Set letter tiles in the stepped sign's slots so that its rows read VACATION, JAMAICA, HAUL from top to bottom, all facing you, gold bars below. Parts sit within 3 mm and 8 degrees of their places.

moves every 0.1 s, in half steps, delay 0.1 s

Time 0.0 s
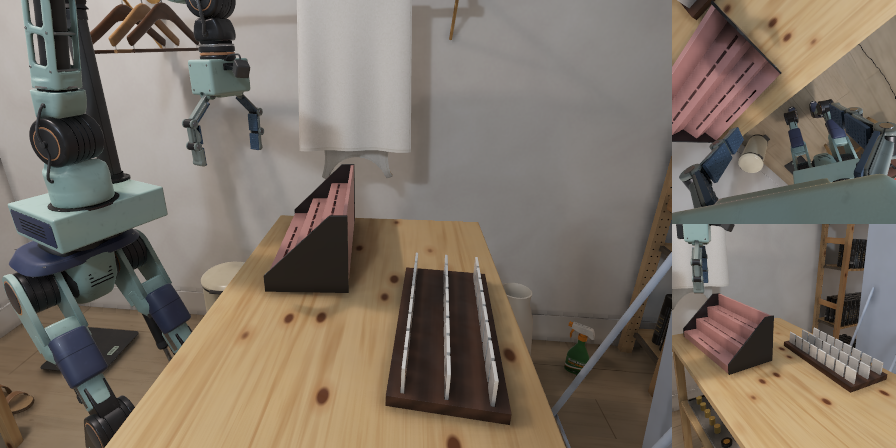C523 R448549458500600500446501416138e366454481

hold
B502498502
B505494508
B511488516
B517483524
B522478531
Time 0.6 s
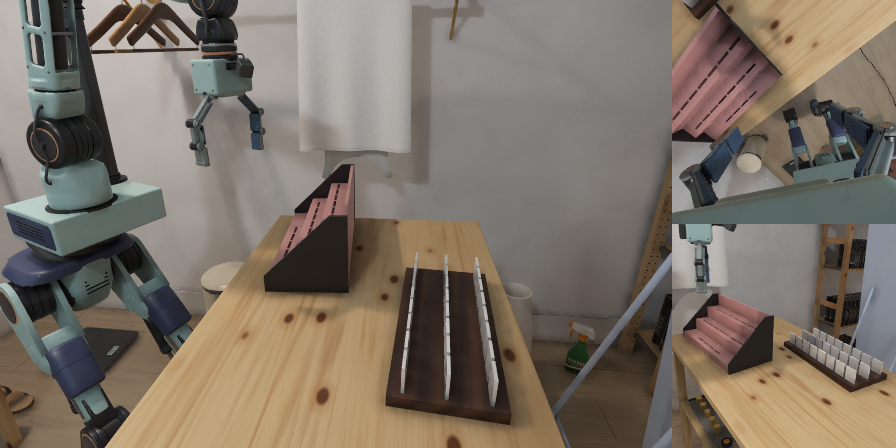C523 R449549457500600500448500414138e366454478

B525474537
B529470542
B532468546
B533467548
B533467548
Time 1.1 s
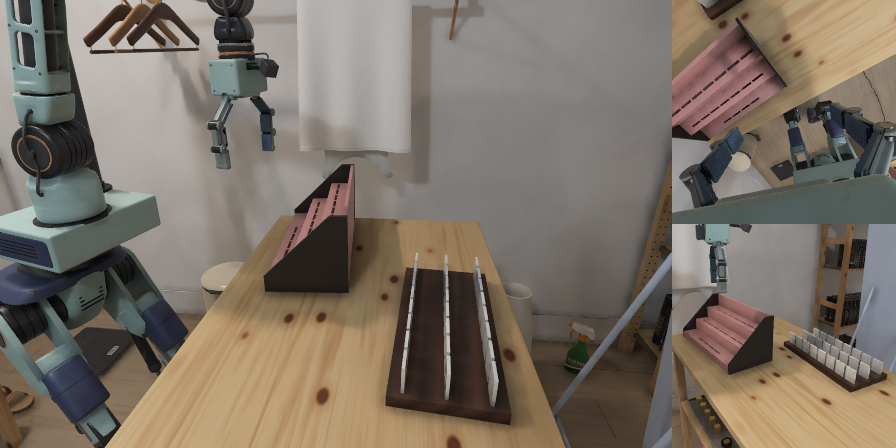C523 R459549452500600500462500407138e373454462

B533467547
B532468545
B529471541
B525474537
B520478531
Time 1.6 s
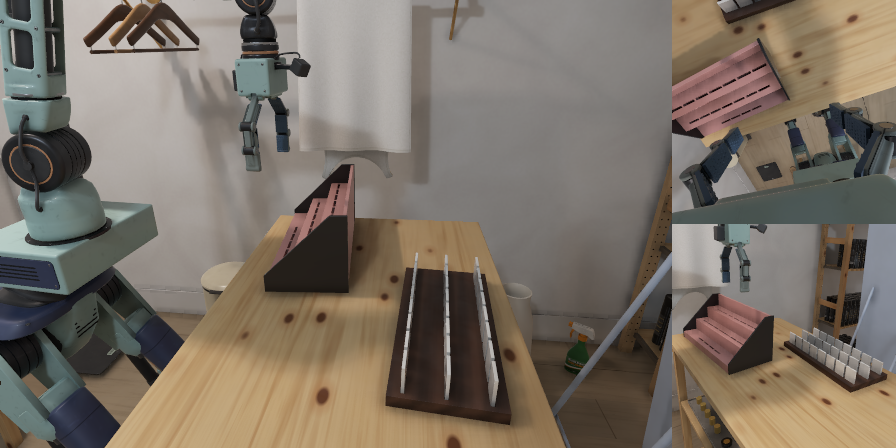C523 R469549448500600500479500402138e384454443

B516483524
B511489516
B506494508
hold
hold
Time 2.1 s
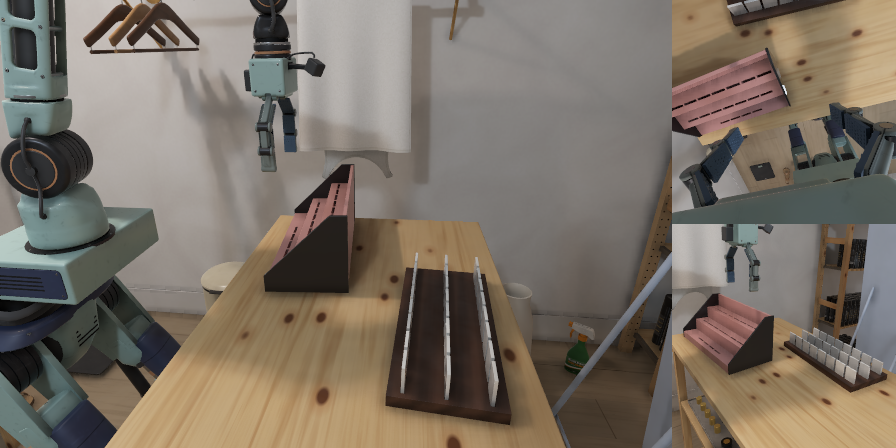C523 R474549448500600501485501401138e390454435

hold
hold
R502500498
R508504495500506500500
R517510489500516498500
R534518475500526498500
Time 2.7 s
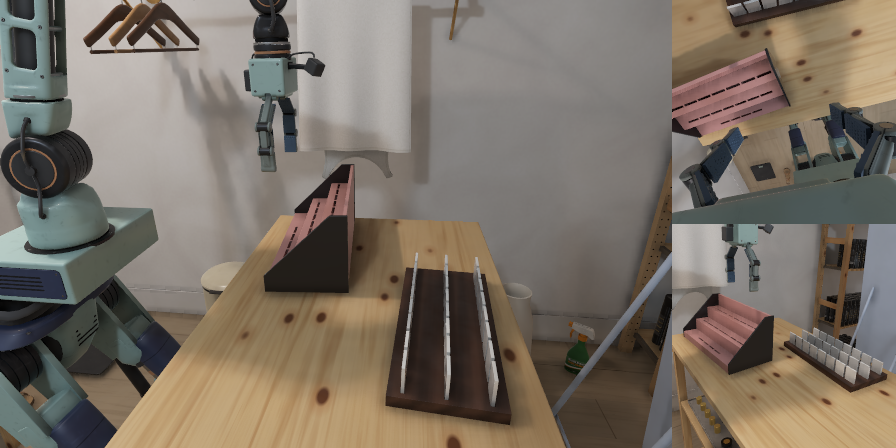C523 R474549447500600501483501401138e390454435

R550524464500534498500
R567534453500548496500
R576540446502560494500
R582542442501568492500
R582542440501574492500
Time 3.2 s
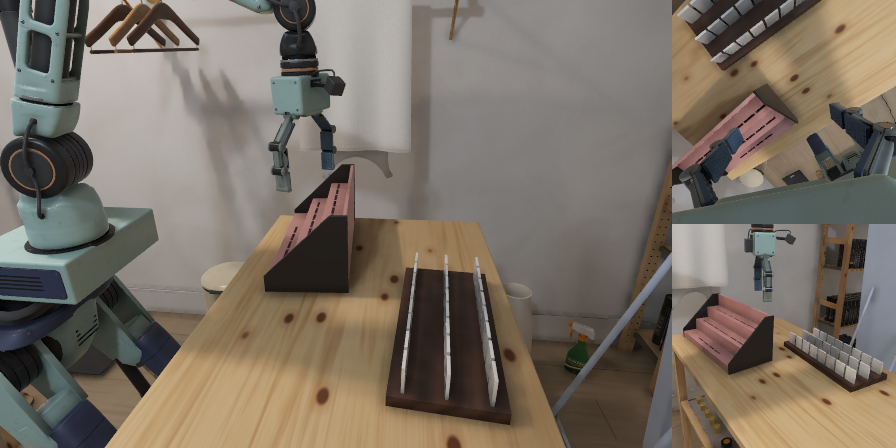C523 R489557437503600500447502415138e404458435

R584542440503578490500
R584542442503580490500
R584542440505584490500
R584542440507584487500
R584542438507584487500
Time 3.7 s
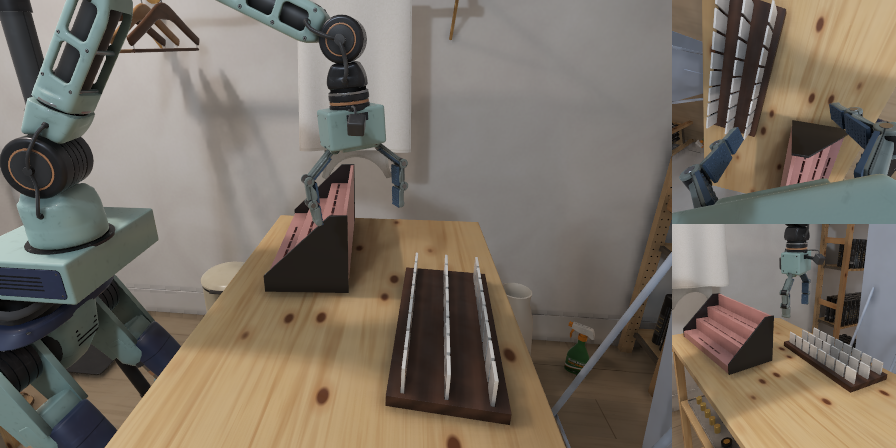C523 R512569421509600499404508474138e424468434

R586542440507582489500
R586542442509580489500
R586542442511580487500
R582542440511576487500
R580540442509568489500
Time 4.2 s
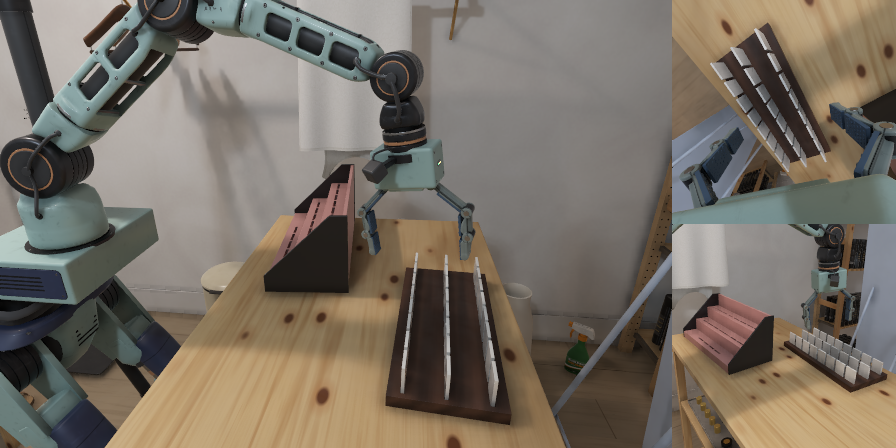C523 R535580405516599497415515550138e443486431

R576536446509558489500
R567532451509548491500
R553524460505536492500
R542520471504528494500
R529512482504520494500
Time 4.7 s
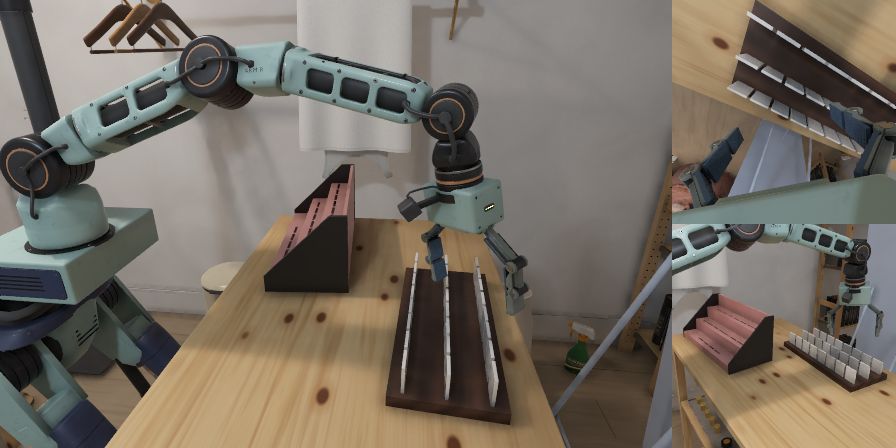C523 R554590391521598496452513587138e456510421

R517508487504512496500
R508502495502506498500
hold
hold
hold
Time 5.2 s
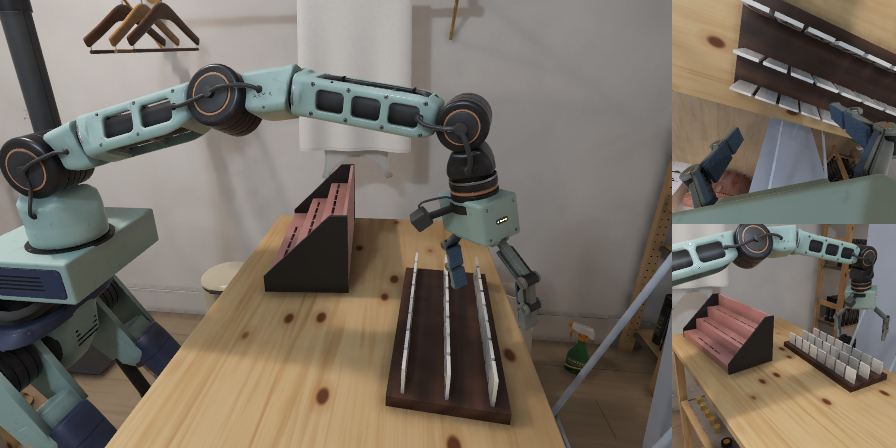C523 R558592389522597496462512592138e459518418

hold
R496500504496488502460
R489500509492476507460
R477498518491468511460
R466496527491466513460
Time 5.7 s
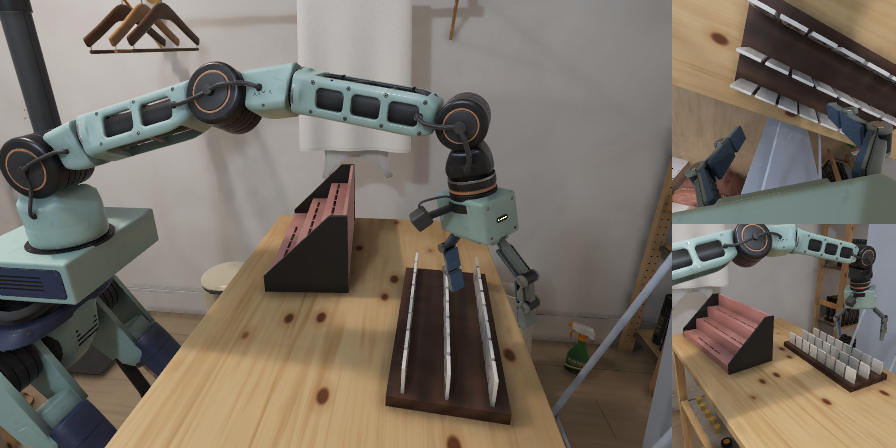C523 R557592389521598495454514588127e458517419

R458494533493466513460
R458494533493464513460
R456496533493464513460
R454496535493466513460
R454496535495464512460
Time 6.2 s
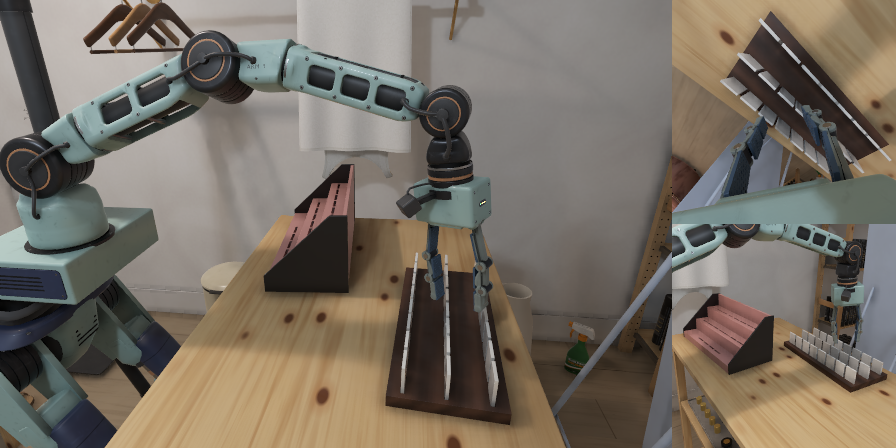C523 R546591397512599493426514566056e455505427

R456498533497464514500
R458504531497464514500
R460508531497466514500
R468516526497466514500
R477520518497466512500
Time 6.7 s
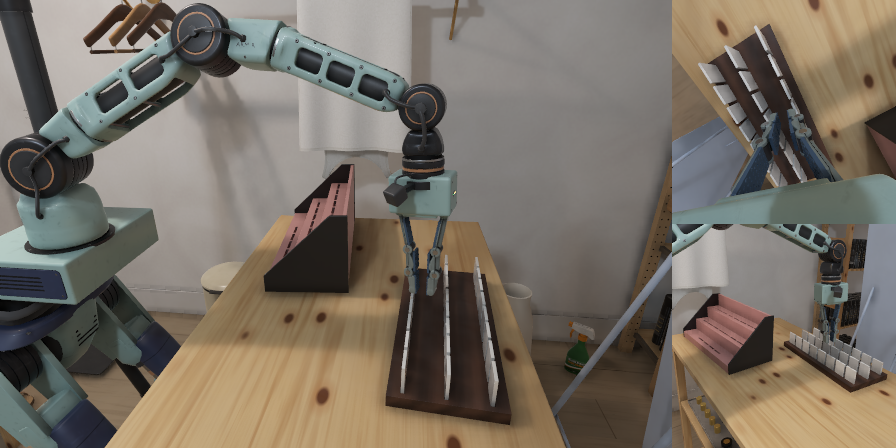C523 R534591406503600491407506537016e450496433

R487522509499478508500
R496516502500492504500
R500508500500498502500
R500502500
hold
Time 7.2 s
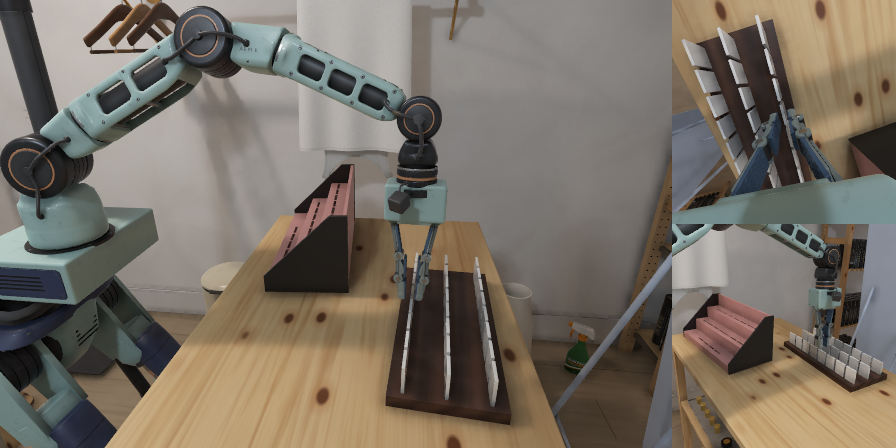C523 R531596408498599490402500520016e451497434

hold
hold
R502512498
R502524496498502498500
R502534496
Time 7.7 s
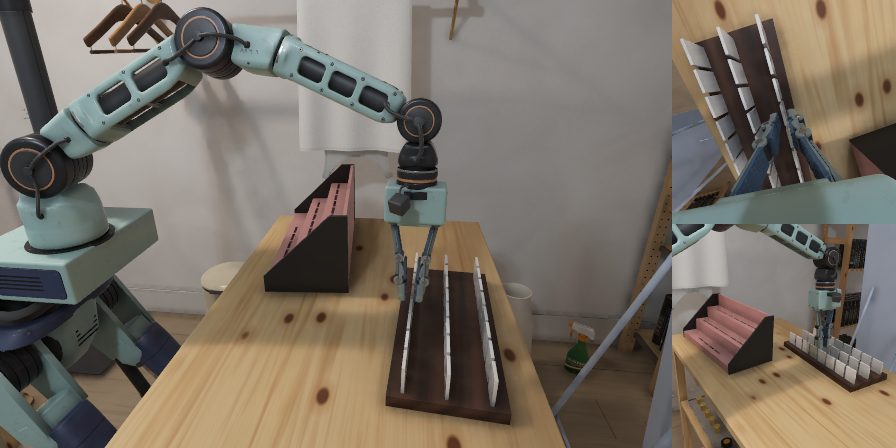C523 R531597408498599490402500521016e451498434

R500536500
R500530500
R500518500
hold
R500502500
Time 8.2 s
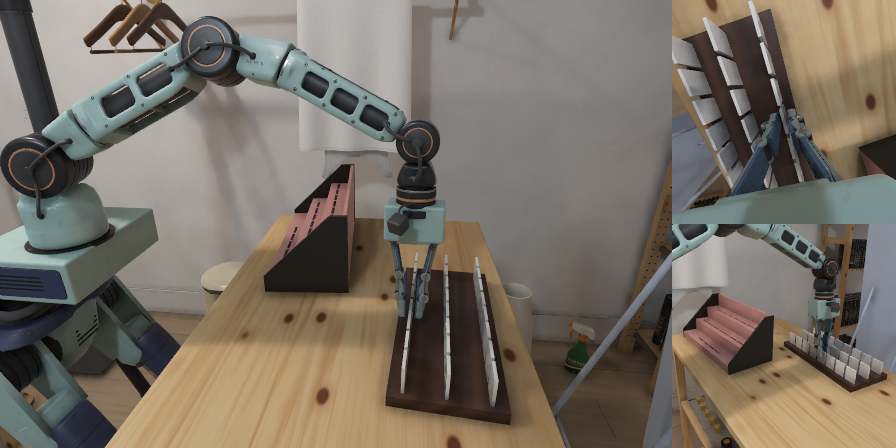C523 R531605408499599489402501521016e453501435

R500500500500500500484
hold
hold
hold
hold
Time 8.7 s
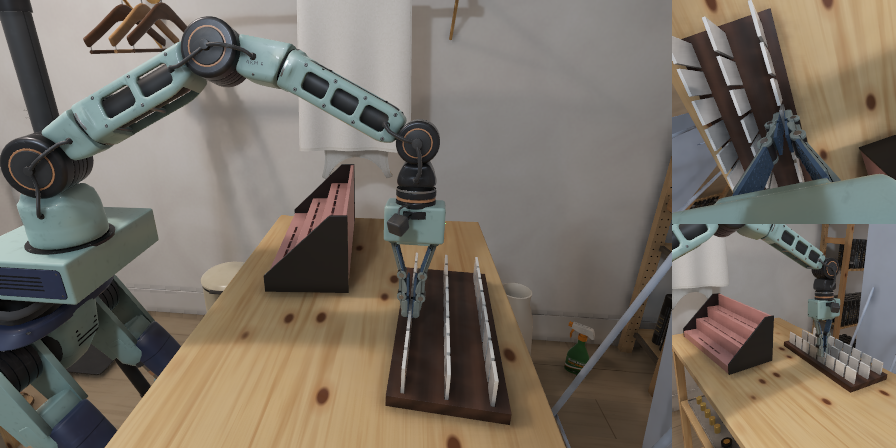C523 R531605408499599489402501521004e453501435

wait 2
R498500500
R494500500
R490500503
R484500503
R476500506
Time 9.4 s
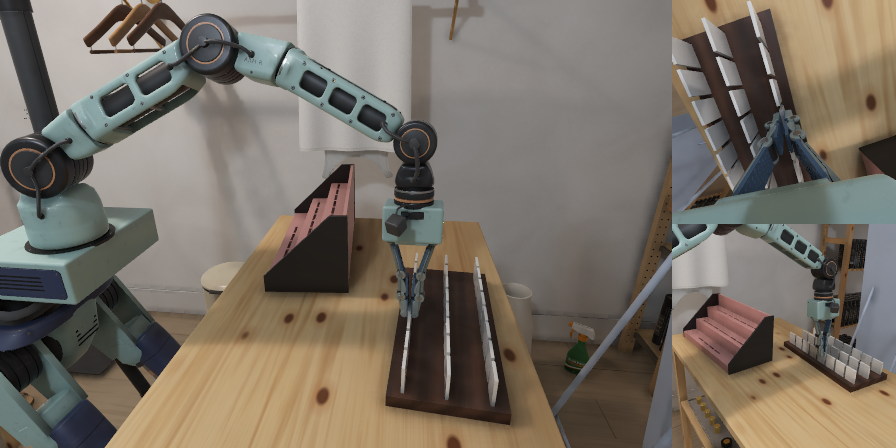C523 R531605408500599489402502521004e452499435

R472500506
R472502504
R472502504
R474502504
R480502503
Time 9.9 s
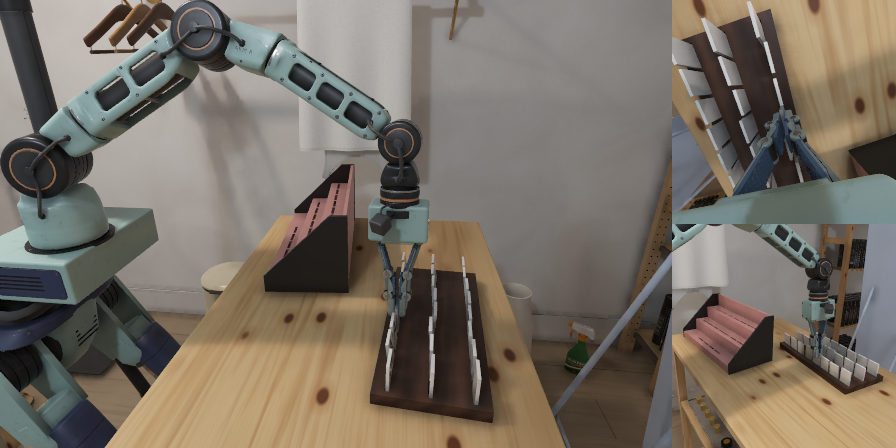C523 R525604409500599489402502522004e449494437

R486500503
hold
R496502500
R502502500500500502510
R502502500500500502509
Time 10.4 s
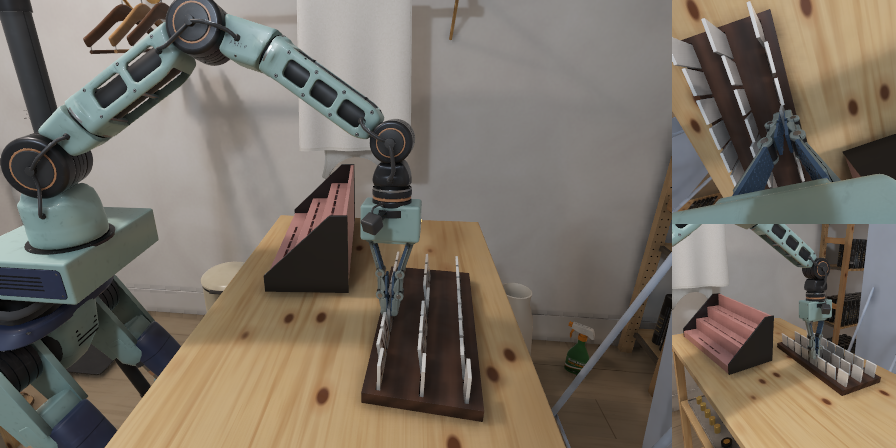C523 R522604409500599489402502522004e448492437

hold
hold
hold
R500498500
R500496500
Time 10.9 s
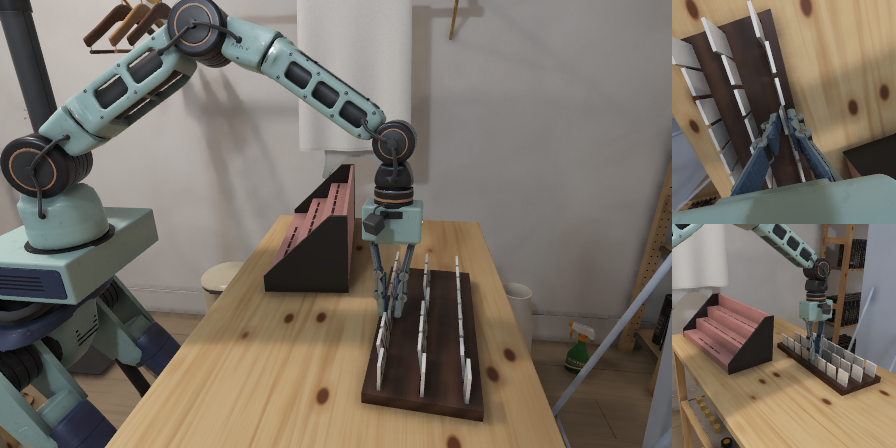C523 R522605409499599489402501522015e448493437

R500490500
R500484500
R500476500
R502470500
R500474500
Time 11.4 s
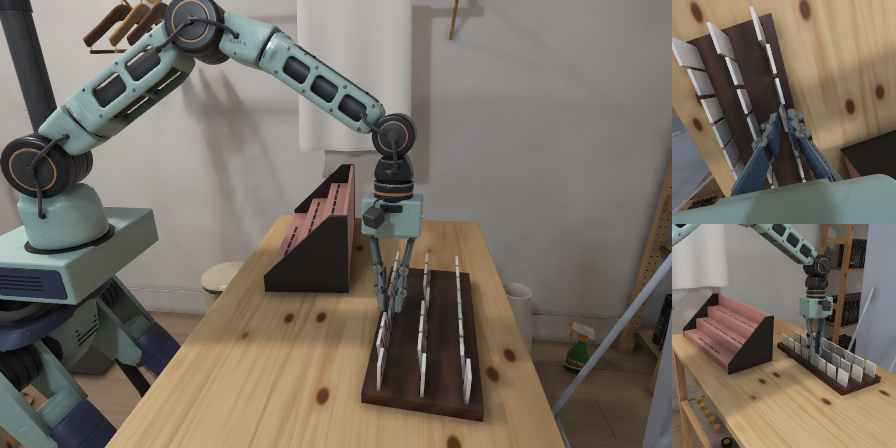C523 R522601409499599489402501522015e447492437

R500484498
hold
hold
hold
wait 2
R503498510500500500516
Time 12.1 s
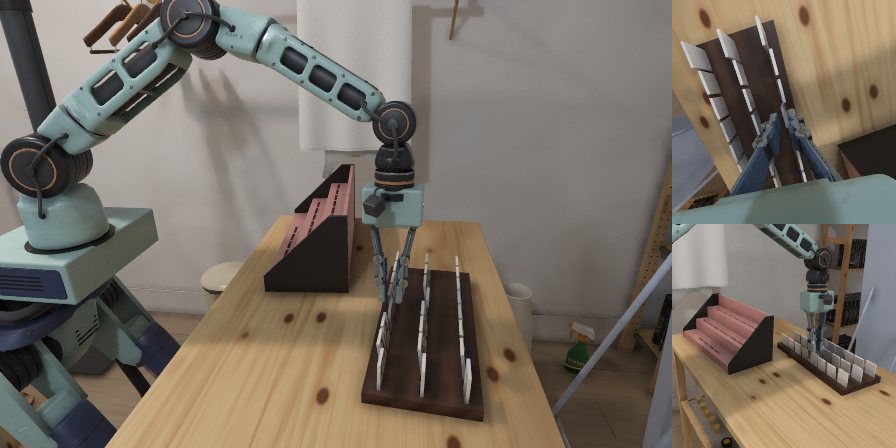C523 R522597409499599489402501522015e446490437

R506496524
R509492545
R515486563498500500500
R520480583
R521480593498500500500
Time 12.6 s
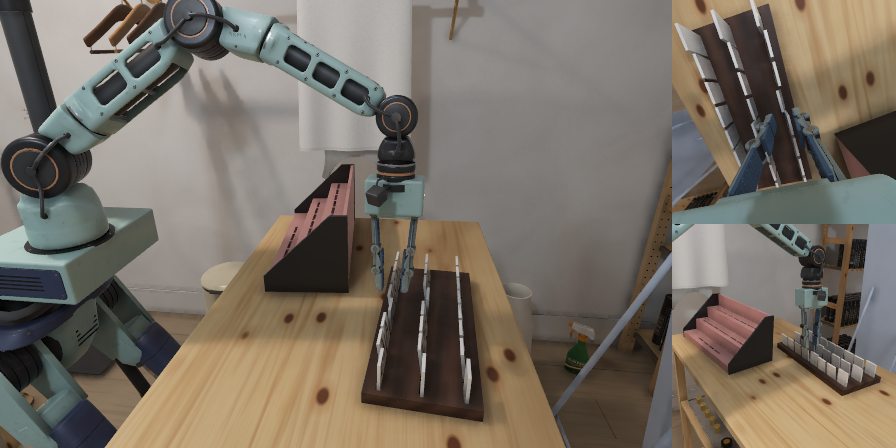C523 R524595418499599488402501522031e446490442

R521486591498500500500
R518496581498500500500
R515508563498500500500
R511518545
R506520522
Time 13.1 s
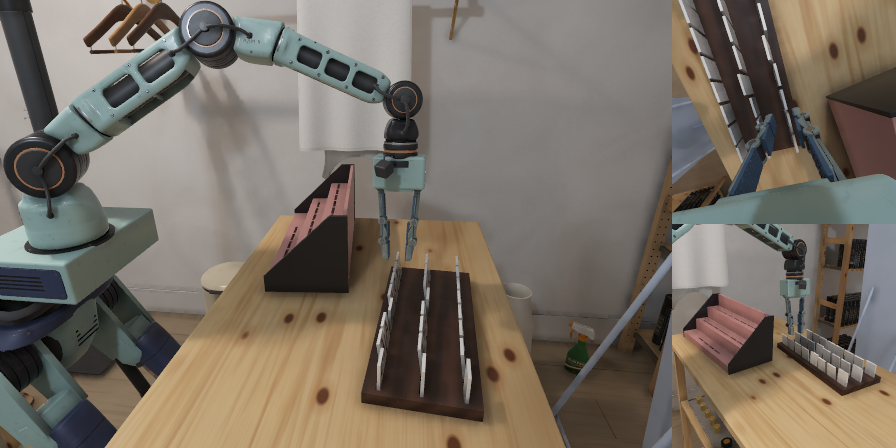C523 R529593441499599486402502522031e447495452

R502516506
R500508500
R500504500
hold
hold
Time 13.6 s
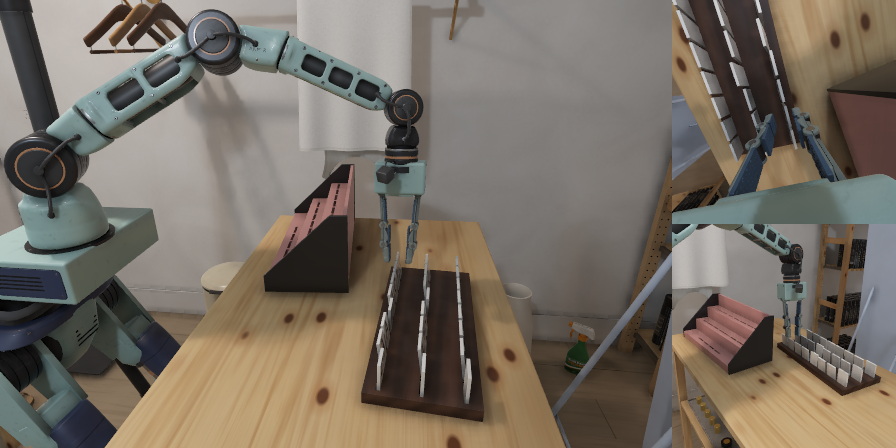C523 R530597444499599486402502521031e448497454

hold
R502510500
R502522500498500500500
R502532500
R500532500
R500524500
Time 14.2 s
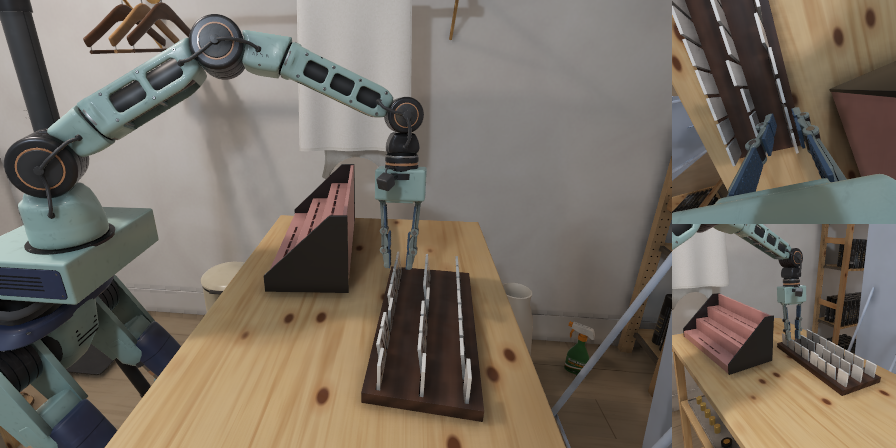C523 R530601444499599485402502521031e449499454

R500516500500500500469
hold
hold
hold
hold
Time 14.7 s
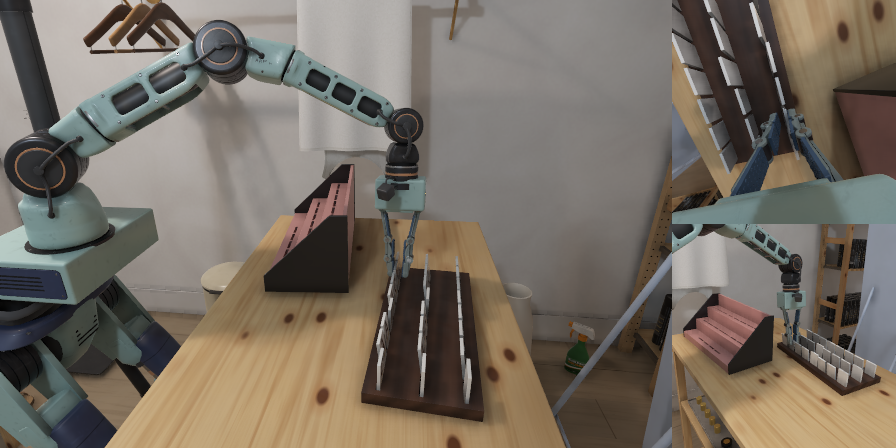C523 R530605444498599485402502522010e450501454

hold
hold
R500498500
R500494500
R500486500
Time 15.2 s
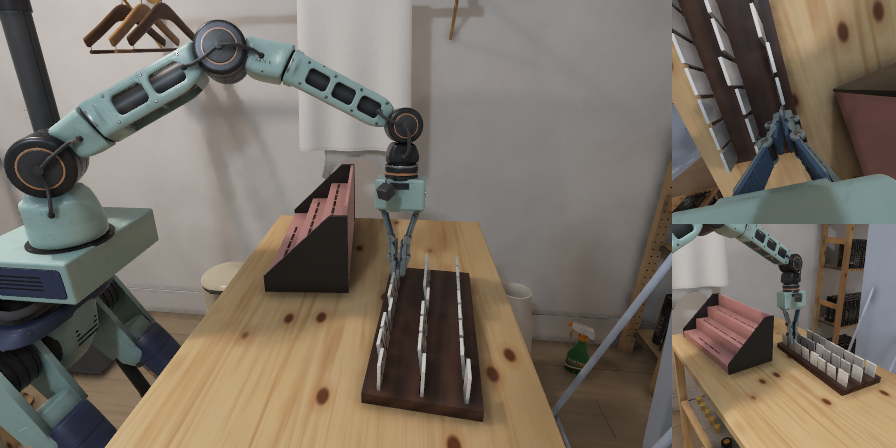C523 R530605444498599485402502522004e450501454

R500474500
R498454502500498500500
R498432504500494500500
R495410512502488502500
R492400523502480504500
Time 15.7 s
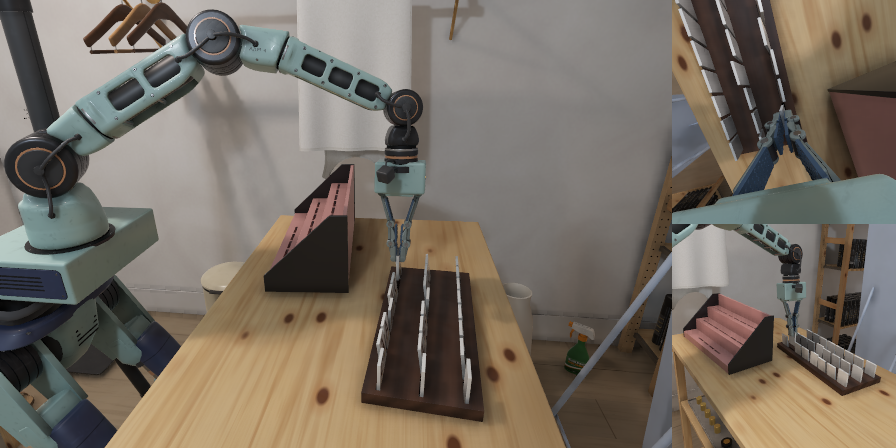C523 R530594444499599485402502519004e447496454

R487400539502468506500
R482408555504456506500
R477420572507438508500
R474432580507426510500
R474446586509416509500
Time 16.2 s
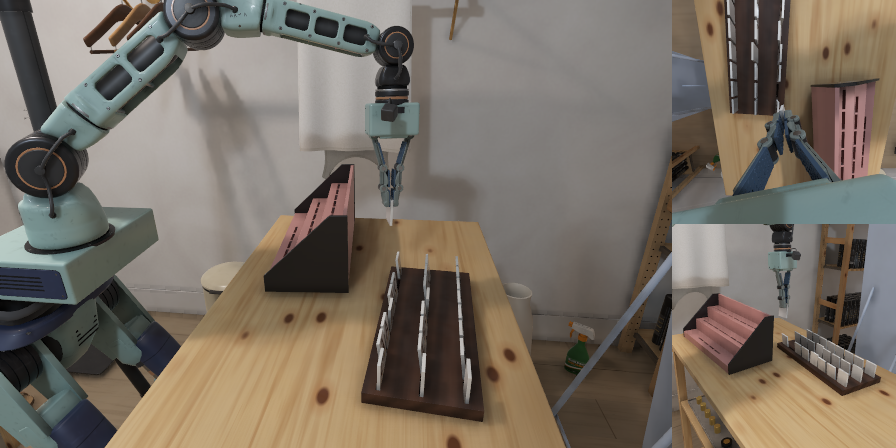C523 R526569457500599489402498483004e440486454

R474460582509412507500
R476470580508412505500
R474476580508410505500
R475482578508410503500
R477486576508410501500
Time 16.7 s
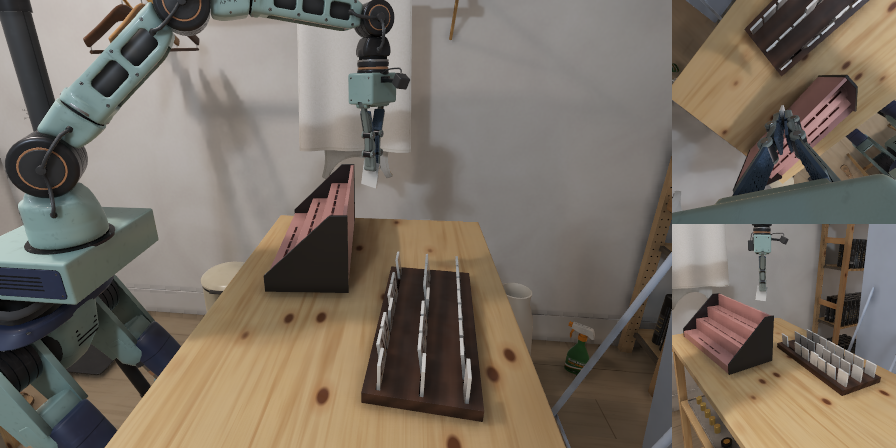C523 R518558480500600495447496415004e435481456

R475490576510410501500
R475492576508410499500
R475492578508408497500
R476494580508410497500
R476496580508410495500
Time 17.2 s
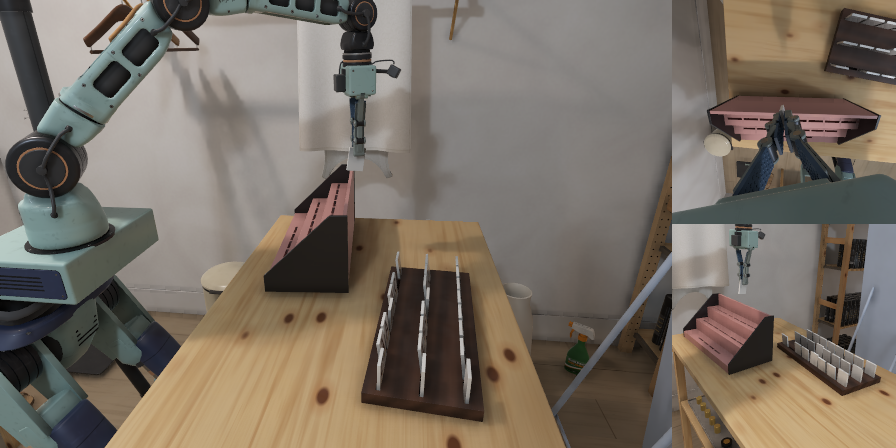C523 R511555501501600503531503405004e433480458

R474498584510410493500
R472498586510412493500
R472498588507416491500
R476500580505428492500
R479504570505442492500
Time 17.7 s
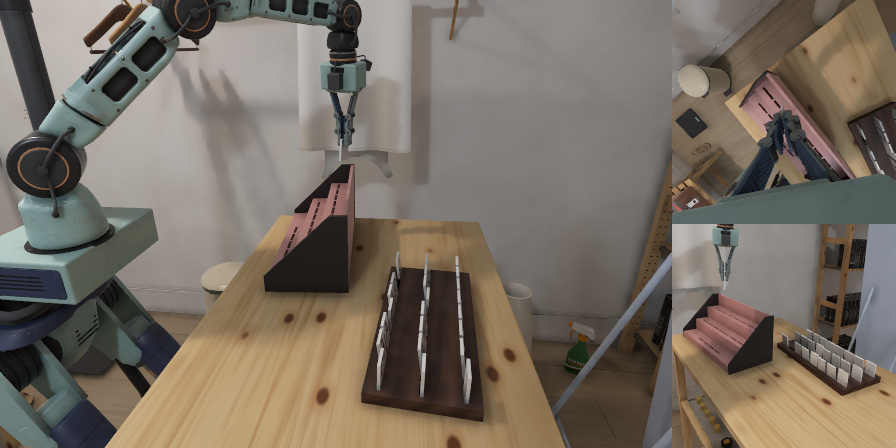C523 R504554524501599511591504460004e433482462

R485514547506460494500
R492524529504474498500
R497524512502488498500
R500520504
R498508498500500500500
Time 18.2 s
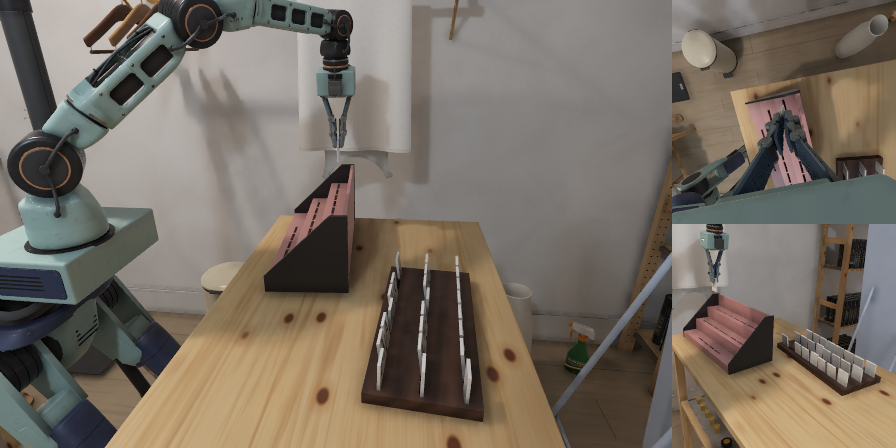C523 R500559536501599514600500493004e434485466

hold
R500500500
hold
hold
R500508500
R498520502
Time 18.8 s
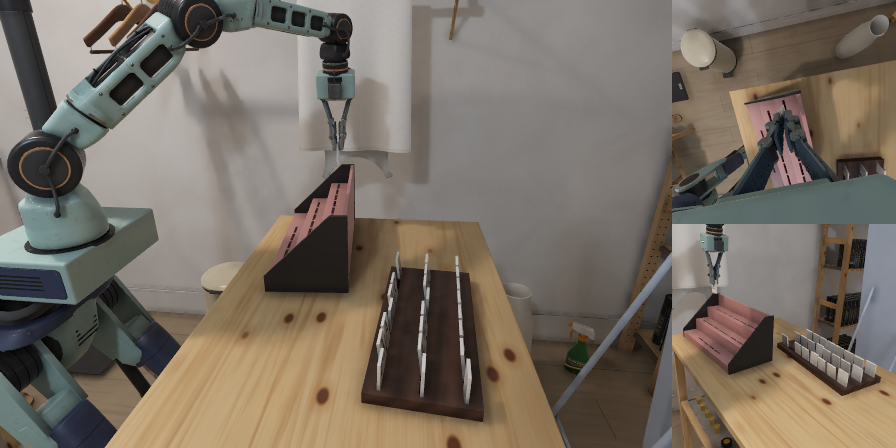C523 R500560536501599514600500493004e434485466

R498538502
R498552502
R500552500
R500544500
R500530500
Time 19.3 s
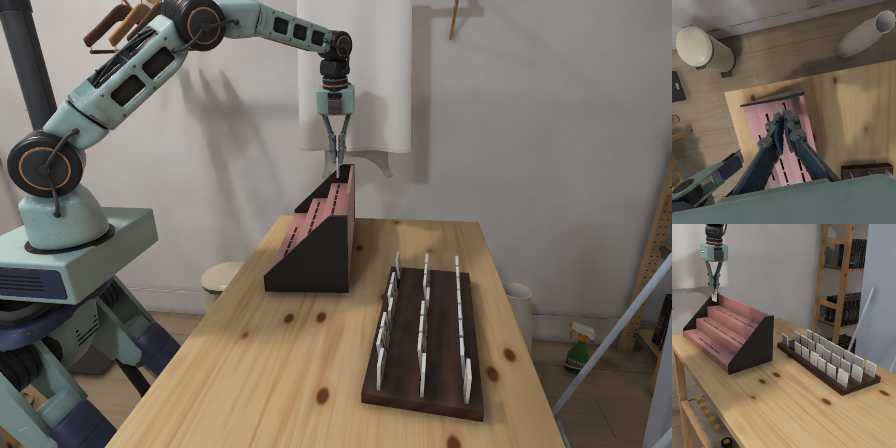C523 R499570536501599514600500493004e436487466

R500518500
R500508500
hold
R500500500
hold
hold
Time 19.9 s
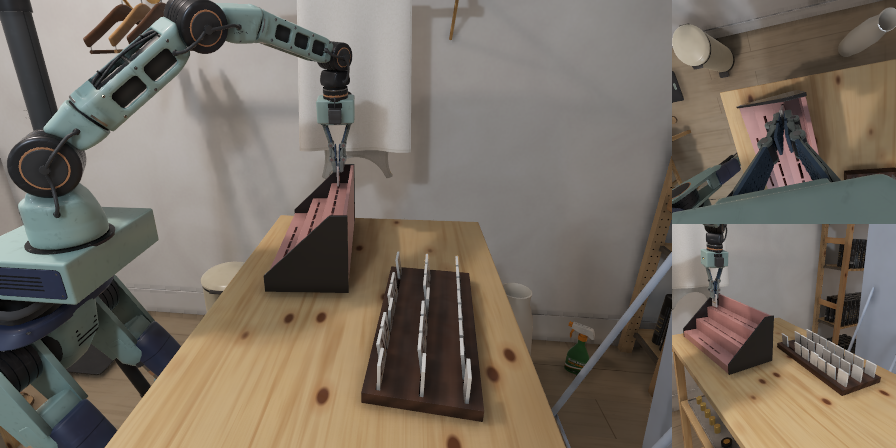C523 R499575536501599514600500493004e436488466

R500502500502500498500
R498508500
R498514500
R500518500
R502518500
R500516500
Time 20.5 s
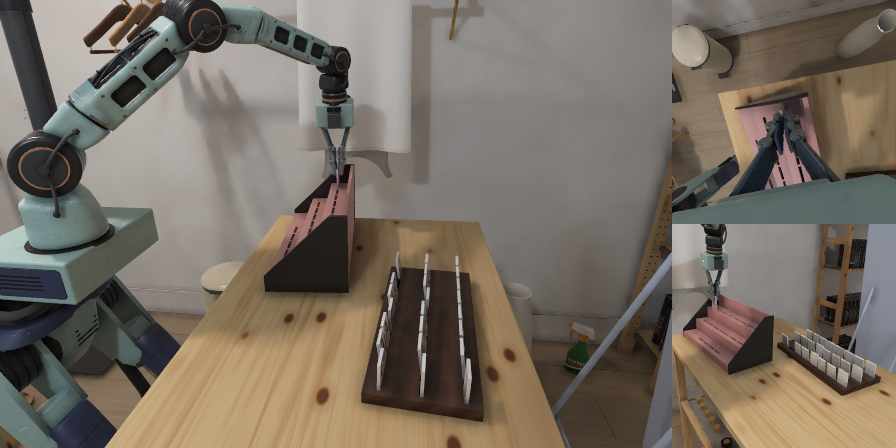C523 R499578536502599515600499493004e436487466

R500510500
R500504500
hold
hold
R500500500500500500510
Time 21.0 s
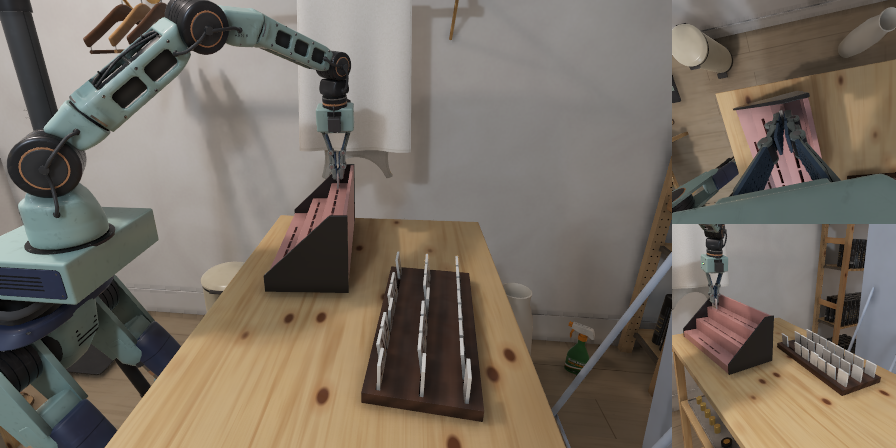C523 R499580536502599515600499493004e437488466

R500500500500500500509
hold
hold
hold
hold
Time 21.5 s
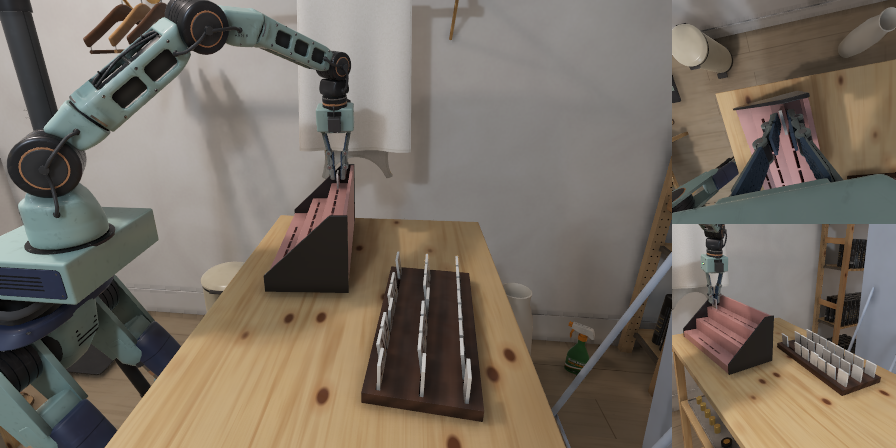C523 R499580536502599515600499493015e437488466

R500494500
R500484500
R500470500
R500458498
R501458486500508500500
